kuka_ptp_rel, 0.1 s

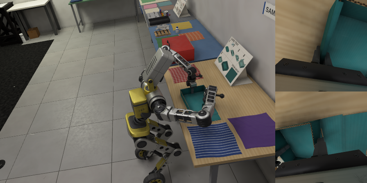R joints 107 49 -101 107 -70 73 60, 433 -142 845, 3 31 -95, -9 -95 -31, 0. L joints 127 23 -127 105 -60 64 58, 414 95 819, 1 0 -100, -10 -100 0, 9. Torso joints 229. Base. Camera -216 -1299 2006, 9 80 -59, 96 -23 -15

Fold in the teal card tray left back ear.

R: PTP_REL {A1 -0.13, A2 1.40, A3 0.17, A4 -0.97, A5 0.25, A6 0.98, A7 -2.19}
L: GRIP(0.0)
